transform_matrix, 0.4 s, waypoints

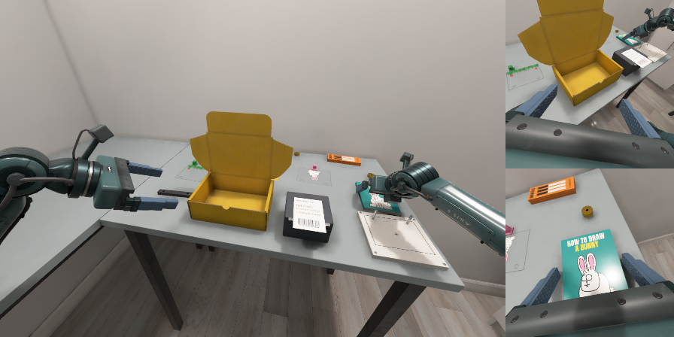R 698 -320 26, 68 -6 -73, -10 -100 -1, 110. L 430 270 175, 64 -56 -53, -71 -70 -12, 110. Base. Head 9 31. Camera 118 15 435, 84 14 -52, 16 -99 0
right matrix: 0.729 -0.096 0.678 0.698 -0.077 -0.995 -0.058 -0.320 0.680 -0.010 -0.733 0.026; gripper: 0.110
left matrix: 0.305 -0.709 0.636 0.430 -0.454 -0.695 -0.557 0.270 0.837 -0.119 -0.534 0.175; gripper: 0.110
base: 0.000 0.000 0.000
head: 0.163 0.544

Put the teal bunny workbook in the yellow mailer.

right matrix: 0.729 -0.096 0.678 0.698 -0.077 -0.995 -0.058 -0.320 0.680 -0.010 -0.733 0.015
